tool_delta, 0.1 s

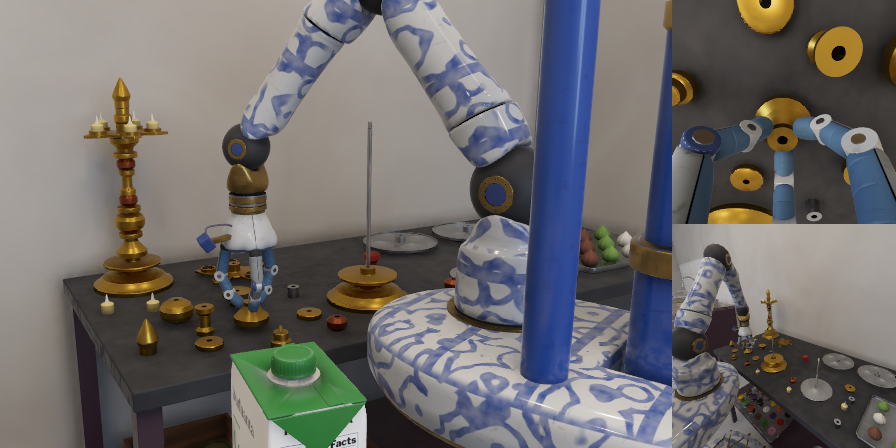R -140 396 1099, 0 100 -1, -36 0 93, 22, tips 0 -19 146, 15 9 146, -17 10 146. Base. Camera 443, 0 24 97, 100 0 0

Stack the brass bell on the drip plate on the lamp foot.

R507481483500500491485t500510496i488494494m511493494 B500500500
